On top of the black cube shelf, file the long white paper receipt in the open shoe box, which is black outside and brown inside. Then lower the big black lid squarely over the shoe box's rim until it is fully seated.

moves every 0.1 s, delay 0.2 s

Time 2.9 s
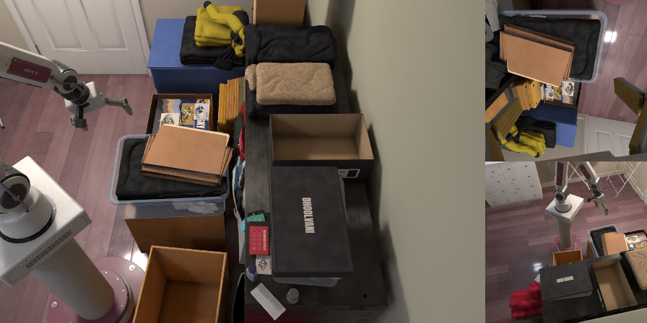C554 R393751475516595529406523476144

hold
R505497495501501499500
R513492487501502499500
R523486476502504498500
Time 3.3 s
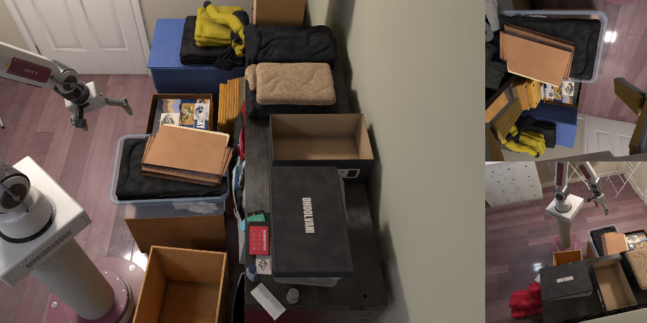C554 R394751474516594529406523476144

R531482466503506496500
R536480458503509495500
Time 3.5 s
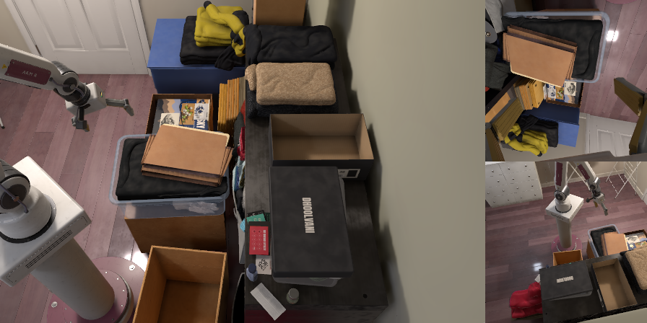C554 R399748469518594530405525479144

R539479454503510494500
R540480450502511494500
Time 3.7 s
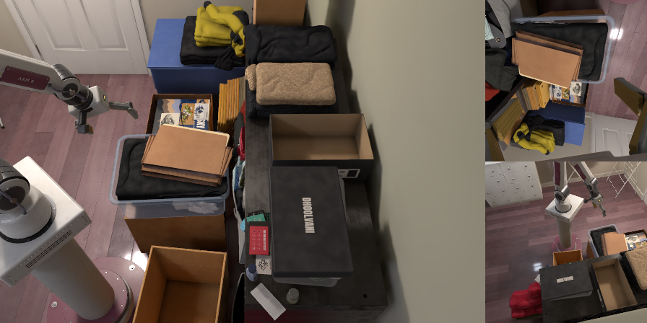C554 R403745464521593531405527483144

R540481448502512493496
R539482447501513493500
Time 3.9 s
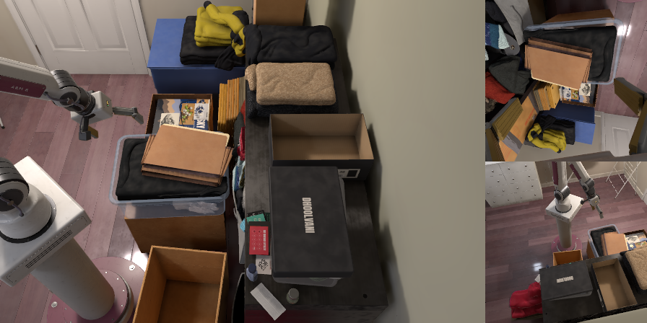C554 R412740453527591532405531492144

R538482446500513493486
R538483445499513494500
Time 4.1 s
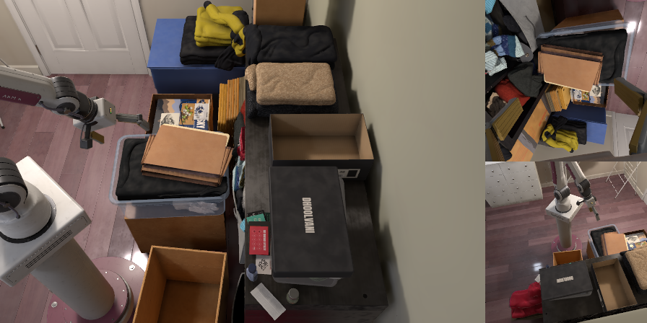C554 R417738446532590531406534497144

R538484444499513494488
R538485444499513494500
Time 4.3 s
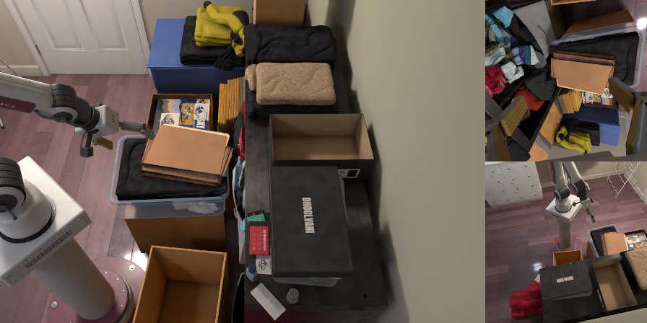C554 R425734434538588528408538506126

R537486443498513494491
R537487443497512495500
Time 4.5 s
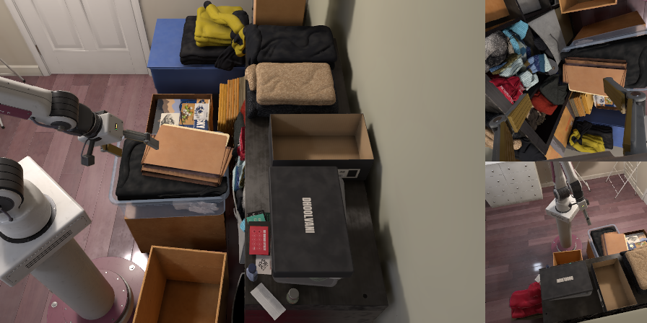C554 R430732427542587526409540512120

R537488443497512495491
R537488443497511496500
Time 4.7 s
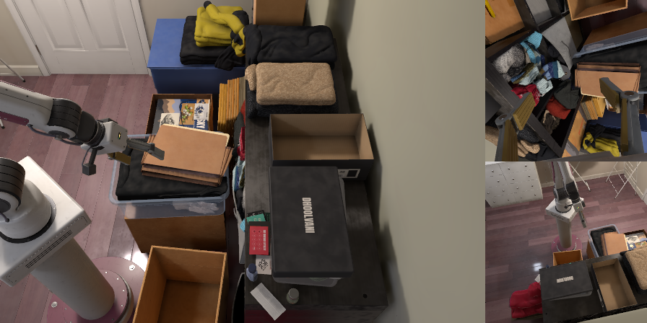C554 R437729417546586522412543518110

R537489442497510496491
R537489442496508496500
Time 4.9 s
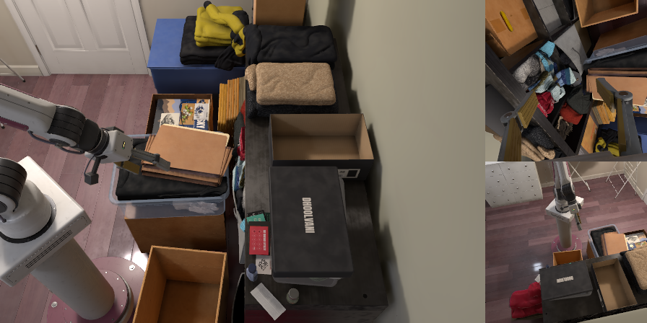C554 R445727404550585517415546524096

R536490443496507496490
R536491443496506496500
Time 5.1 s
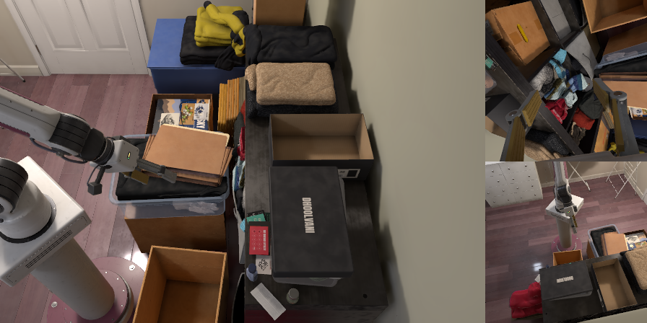C554 R451725394553584513417548527086

R537493443496505496491
R537494443495504496500
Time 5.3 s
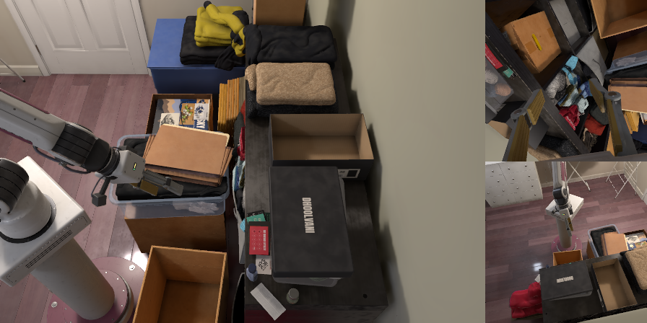C554 R456723387555583511418550529079

R538494443495503496489
R538495444495502496500
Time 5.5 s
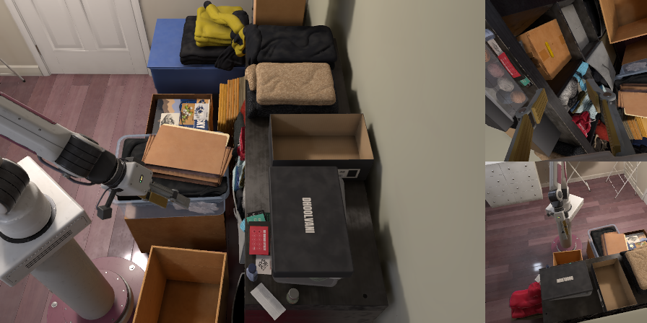C554 R462722377557582508420552530069

R539496444495501496500
R539497445494500496500
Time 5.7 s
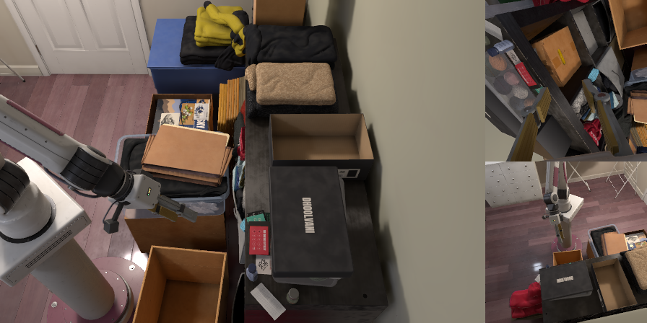C554 R471721364559581504422556529057

R539499445494499495500
R540501446494498495500
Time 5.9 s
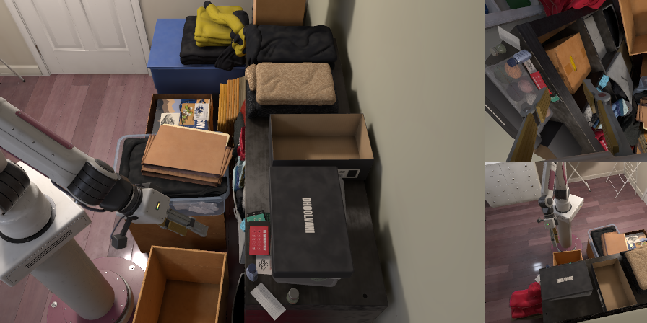C554 R478720354561580502423558527057

R541503447494497495497
R543505449493495495500
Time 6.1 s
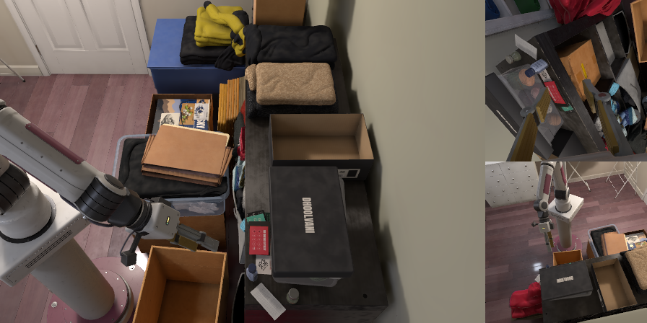C554 R485721345563578500424561523057

R544508450492494494500
R544512455492493494500
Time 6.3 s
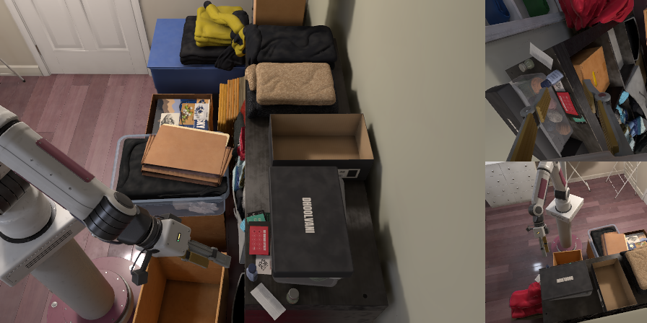C554 R490721338564577500425563520057

R543515461492492494500
R538516470493492495500
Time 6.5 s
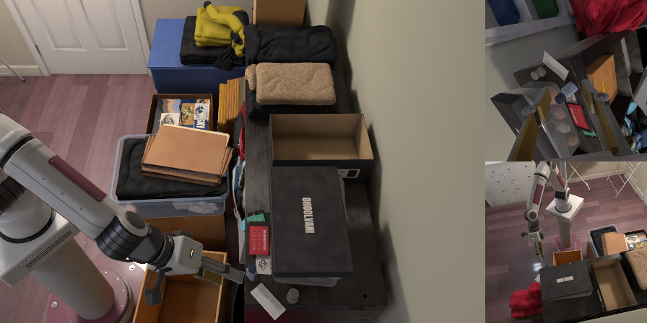C554 R500724327567574499427567512054

R532515478494492496500
R522511486495494497500
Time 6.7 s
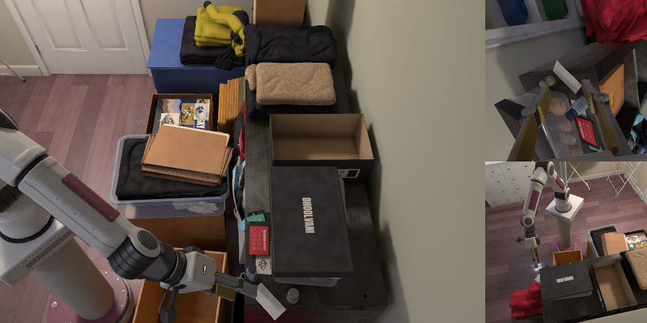C554 R507727322569572500428569505054

hold
R504502499
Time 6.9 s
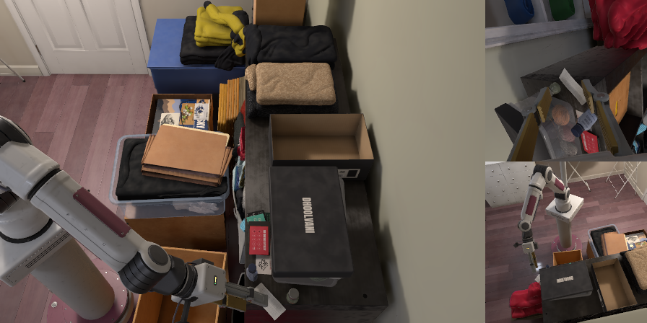C554 R510728320570572500428570501054

hold
hold
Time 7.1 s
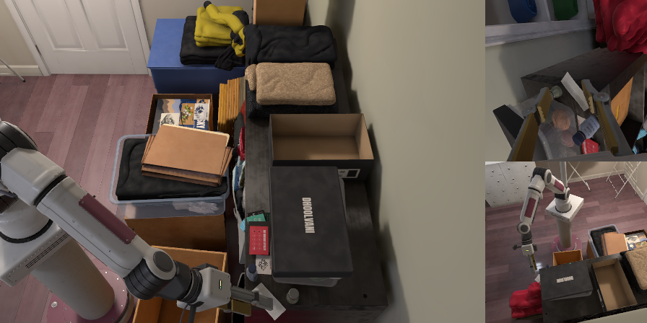C554 R511729319570571500429570500054

R501501500
R506505500
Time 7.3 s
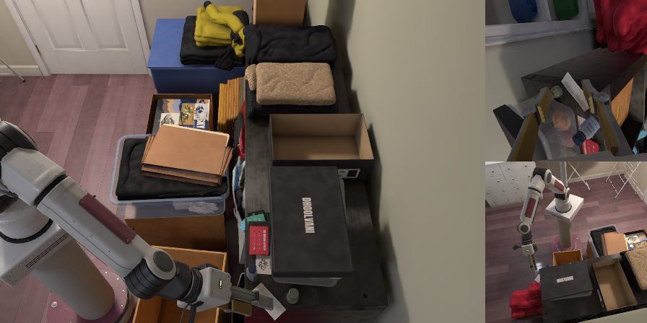C554 R511729319571571500429571500054

R511511500
R516515501
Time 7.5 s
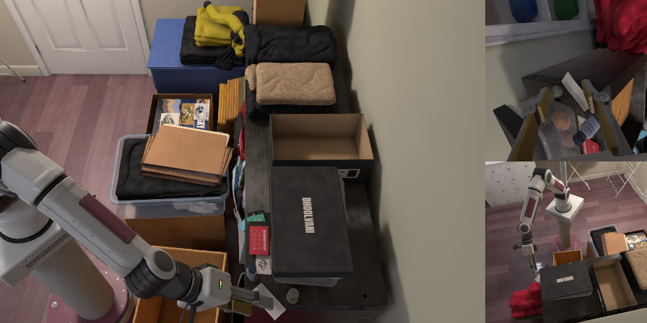C554 R511729319571571500429571500054

R518518500
R518517500
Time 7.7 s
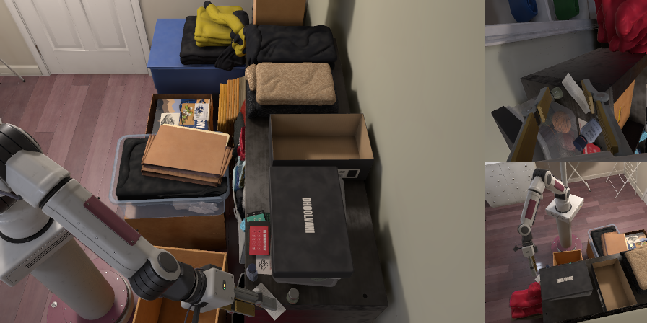C554 R515733320570571500429570500054

R516516500
R513512500
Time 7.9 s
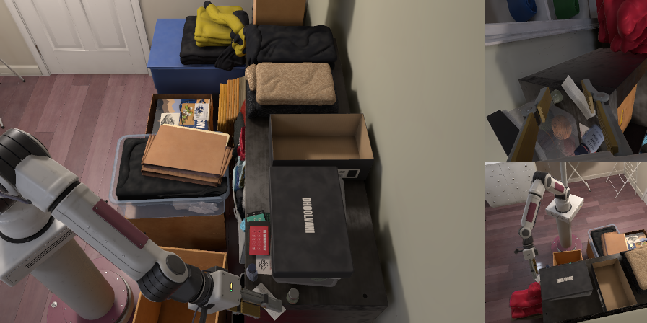C554 R518736319570571500429570500054

R511510500
R507506500
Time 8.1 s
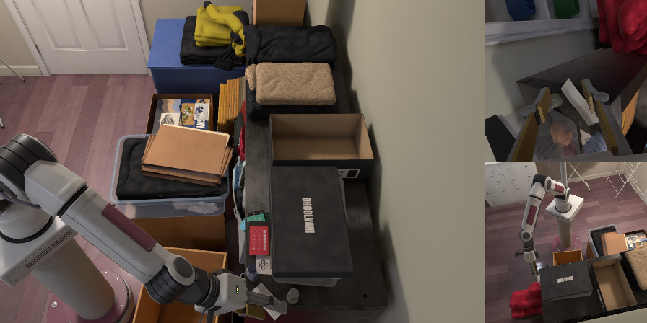C554 R520738319570571500429570500054

hold
hold
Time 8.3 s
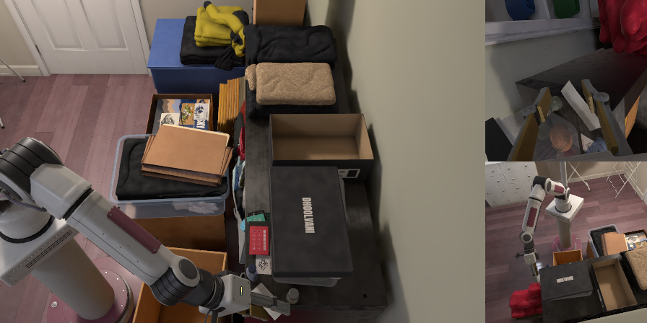C554 R521739319570571500429570500054

R500500500500500500460
R500500500500500500460
R500500500500500500460
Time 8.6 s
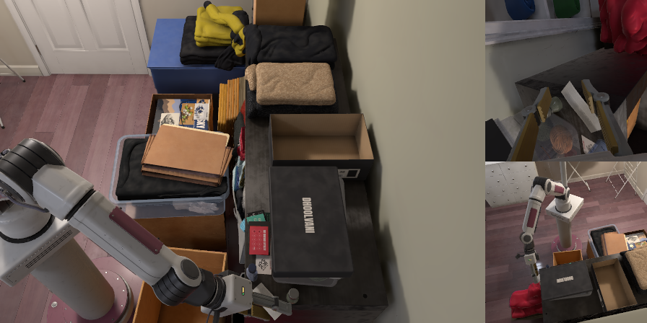C554 R522739319571571500429571500054

R500500500500500500460
R500500500500500500469
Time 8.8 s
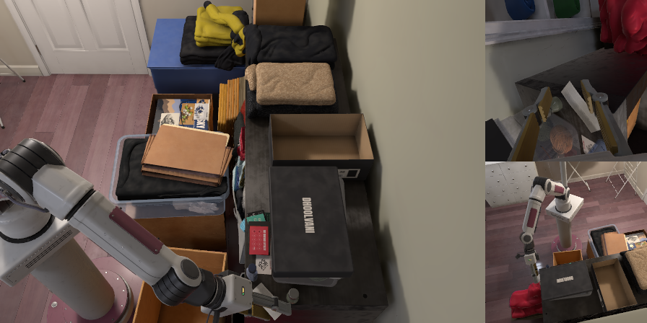C554 R522739319571571500429571500018

hold
hold
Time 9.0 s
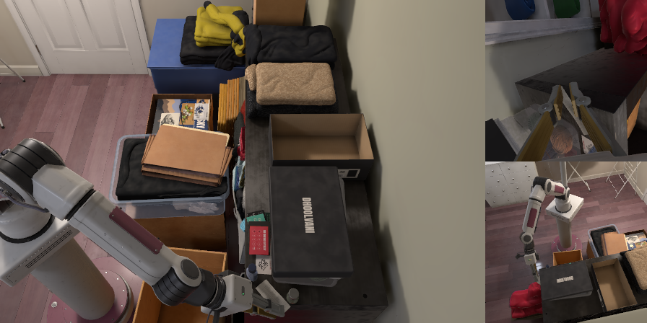C554 R522739319571571500429571500014

hold
hold
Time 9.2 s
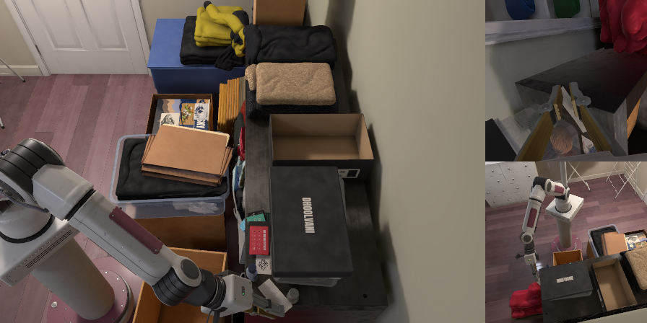C554 R522739319571571500429571500001

hold
hold
